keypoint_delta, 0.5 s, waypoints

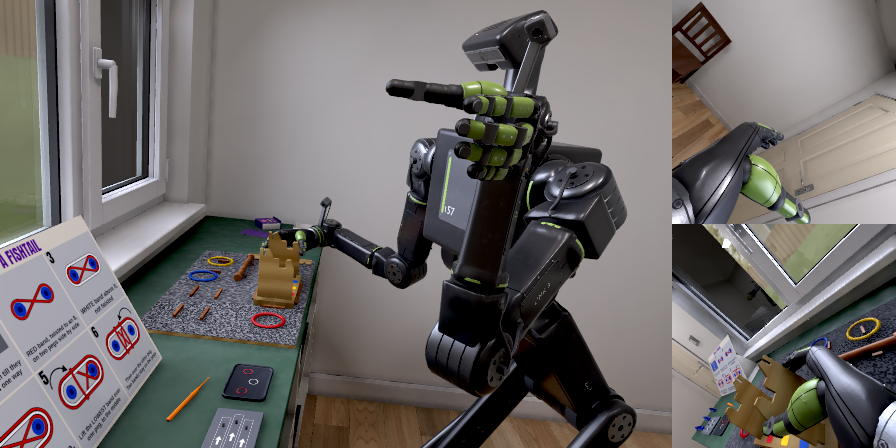R -94 410 1317, -6 14 -99, -100 -1 6, 78, tips 15 1 126, 23 94 126, 6 94 126, -10 43 56, -22 42 51. L 81 -4 448, -91 -6 -41, -40 -13 91, 96, tips 15 12 123, 21 -106 124, 4 -106 125, -13 -107 122, -28 -104 102. Base. Camera 515, 2 24 97, 99 -10 0

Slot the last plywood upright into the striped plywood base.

R501519515485462499515463497t501533498i499484501m501483499r500499501l500500500 L500500500 B500500500
